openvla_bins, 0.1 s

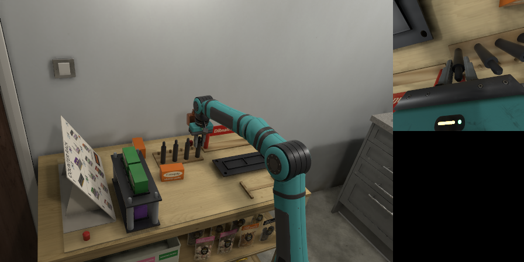R 12 67 1573, -10 84 53, -92 12 -38, 26. Camera 985, 10 -84 -53

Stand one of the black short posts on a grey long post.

128 128 128 128 128 128 33
